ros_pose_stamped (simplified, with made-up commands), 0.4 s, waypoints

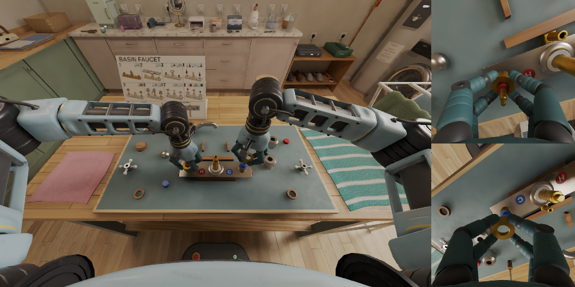R 393 -108 134, -1 -1 -100, 49 87 -1, 12, tips 19 -14 129, 19 14 130, -19 17 130, -19 -17 130. L 400 101 74, 0 0 -100, -38 -92 0, 15, tips 19 15 130, 19 -16 130, -19 -15 130, -19 16 130. Base. Head 0 51. Camera 131 0 534, 63 0 -78, 0 -100 0
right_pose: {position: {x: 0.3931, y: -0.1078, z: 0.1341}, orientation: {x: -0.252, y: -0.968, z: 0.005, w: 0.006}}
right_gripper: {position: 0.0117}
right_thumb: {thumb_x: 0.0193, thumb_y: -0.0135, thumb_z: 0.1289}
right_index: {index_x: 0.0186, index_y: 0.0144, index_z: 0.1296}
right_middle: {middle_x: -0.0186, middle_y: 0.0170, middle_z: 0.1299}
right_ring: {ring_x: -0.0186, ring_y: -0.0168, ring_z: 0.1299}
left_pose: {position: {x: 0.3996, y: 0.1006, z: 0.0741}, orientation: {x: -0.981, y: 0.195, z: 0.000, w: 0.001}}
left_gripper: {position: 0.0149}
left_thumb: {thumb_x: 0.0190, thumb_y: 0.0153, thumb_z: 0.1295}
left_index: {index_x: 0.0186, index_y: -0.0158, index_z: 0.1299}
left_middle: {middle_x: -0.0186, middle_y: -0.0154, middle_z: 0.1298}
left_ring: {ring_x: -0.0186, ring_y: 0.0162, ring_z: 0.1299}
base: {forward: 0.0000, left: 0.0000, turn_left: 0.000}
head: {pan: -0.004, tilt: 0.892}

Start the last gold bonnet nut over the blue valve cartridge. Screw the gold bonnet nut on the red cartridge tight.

right_pose: {position: {x: 0.3968, y: -0.1022, z: 0.1023}, orientation: {x: -0.231, y: -0.973, z: 0.000, w: 0.003}}
right_gripper: {position: 0.0000}
right_thumb: {thumb_x: 0.0188, thumb_y: -0.0077, thumb_z: 0.1269}
right_index: {index_x: 0.0186, index_y: 0.0016, index_z: 0.1246}
right_middle: {middle_x: -0.0186, middle_y: 0.0011, middle_z: 0.1239}
right_ring: {ring_x: -0.0186, ring_y: 0.0005, ring_z: 0.1224}
left_pose: {position: {x: 0.3986, y: 0.1007, z: 0.0756}, orientation: {x: -0.759, y: 0.651, z: 0.001, w: 0.000}}
left_gripper: {position: 0.0002}
left_thumb: {thumb_x: 0.0183, thumb_y: 0.0066, thumb_z: 0.1261}
left_index: {index_x: 0.0186, index_y: -0.0003, index_z: 0.1232}
left_middle: {middle_x: -0.0186, middle_y: -0.0010, middle_z: 0.1232}
left_ring: {ring_x: -0.0186, ring_y: 0.0007, ring_z: 0.1231}
base: {forward: 0.0000, left: 0.0001, turn_left: 0.000}
